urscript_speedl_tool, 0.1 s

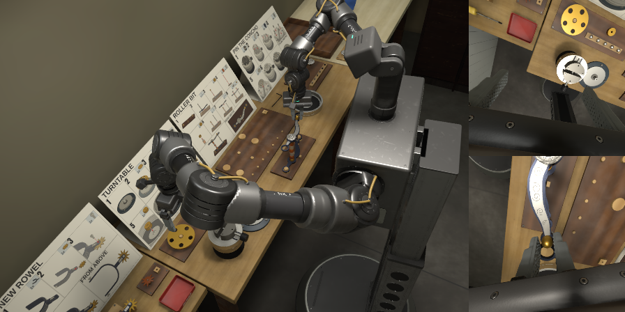R 117 1235 1271, 0 100 0, -100 0 6, 20. L -282 1031 701, 0 100 0, 36 0 93, 110. Base. Camera 2261, -9 75 66, 99 12 0

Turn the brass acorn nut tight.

speedl(in_tool([0.000, 0.006, 0.002, 0.04, 0.02, 2.00]), a=5) # right
rq_move(255) # right
speedl(in_tool([0.000, 0.000, 0.000, 0.00, 0.00, 0.00]), a=5) # left
rq_move(0) # left
set_base([0.000, 0.000, 0.00])
